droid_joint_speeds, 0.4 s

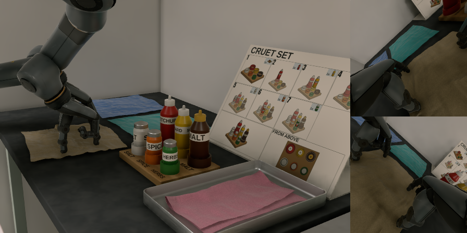R joints 74 45 -102 117 -152 68 -74, 414 -49 23, -1 0 -100, 100 6 -1, 52, tips 17 0 123, 28 93 125, 6 44 75, -13 40 67. L joints -7 15 -30 114 -6 -71 29, 470 138 18, -6 1 -100, -100 7 6, 56, tips 17 0 124, 29 -101 124, 6 -44 75, -13 -40 67. Torso joints 708. Base. Camera 93 -1015 390, 51 81 -28, 85 -53 1

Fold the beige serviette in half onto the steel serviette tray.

[0.00, 0.00, 0.00, 0.00, 0.00, 0.00, 0.00, 0.45, 0.000, 0.000, 0.000, 0.000, 0.000, 0.000, 0.000, 0.000, 0.000, 0.000, 0.000, 0.000, -0.02, 0.00, -0.01, 0.05, -0.03, -0.02, 0.00, 0.42, 0.000, 0.004, 0.000, 0.000, 0.016, 0.002, 0.000, 0.000, 0.000, 0.000, 0.000, 0.000, 0.000, 0.000, 0.000, 0.000]
